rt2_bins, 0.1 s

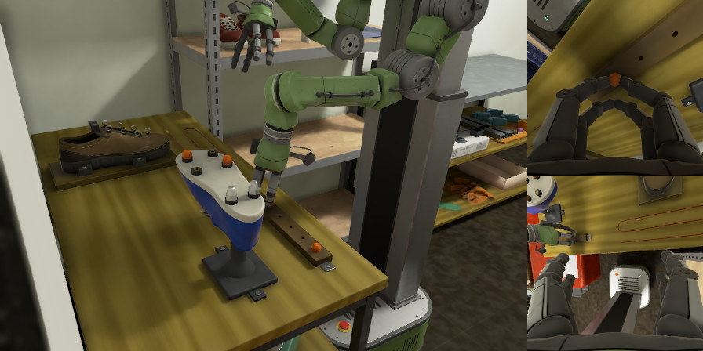R 344 -163 268, 37 32 -87, 0 -94 -34, 126, tips 18 -74 147, 18 74 147, -18 74 147, -18 -74 147. L 470 146 41, 15 -11 -98, 62 78 1, 11, tips 18 13 146, 18 -14 146, -18 -7 143, -18 5 143. Base. Camera 872 878 538, -43 -77 -47, -88 47 2

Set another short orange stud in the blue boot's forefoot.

0 128 128 128 128 128 128 0 128 128 128 128 128 128 128 128 128 128 128 128 128 129 135 128 128 145 255 128 128 128 128 128 128 128 128 128 128 128 128 128 128 128
